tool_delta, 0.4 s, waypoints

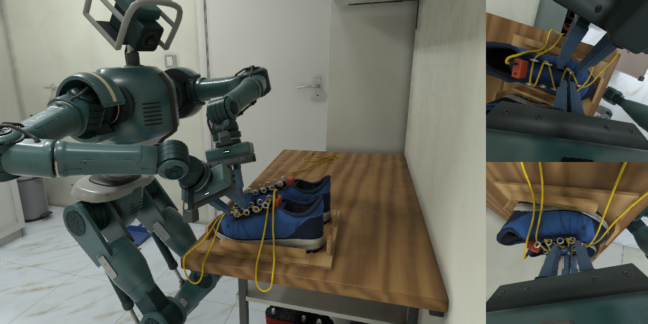R -31 324 797, 52 68 52, -85 47 24, 30. L -22 316 842, 15 94 -32, -95 23 21, 4. Base. Camera 435, -1 27 96, 100 3 0

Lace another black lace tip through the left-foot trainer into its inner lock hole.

R514486501488499510500 L493483502511498509496 B500500500
